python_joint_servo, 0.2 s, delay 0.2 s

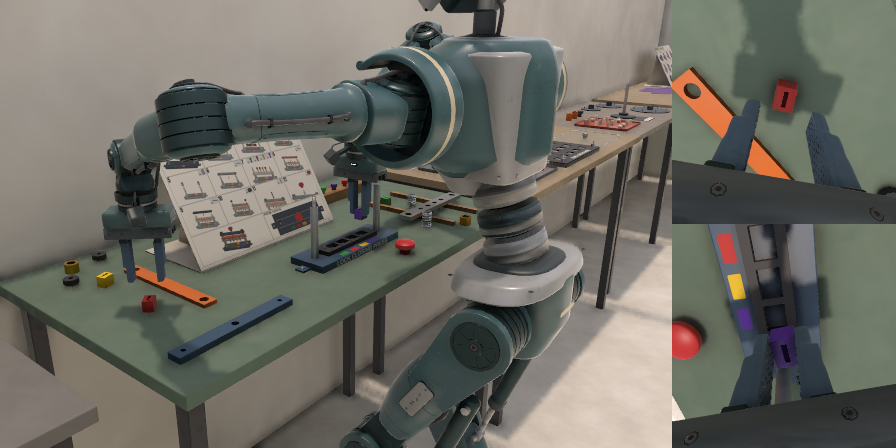R joints 105 20 -119 120 -90 63 1, 329 -52 81, 0 0 -100, 100 9 0, 19. L joints 104 76 -122 97 -88 72 -27, 415 446 69, -1 0 -100, 73 68 -1, 40. Torso joints 385. Base. Camera -470 994 502, 60 -73 -33, -77 -64 0
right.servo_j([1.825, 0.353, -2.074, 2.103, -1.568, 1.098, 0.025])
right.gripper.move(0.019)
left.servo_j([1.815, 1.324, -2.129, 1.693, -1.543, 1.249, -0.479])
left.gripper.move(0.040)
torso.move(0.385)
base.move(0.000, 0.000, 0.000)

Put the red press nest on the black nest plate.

right.servo_j([1.779, 0.313, -2.090, 2.092, -1.617, 1.074, 0.151])
right.gripper.move(0.000)
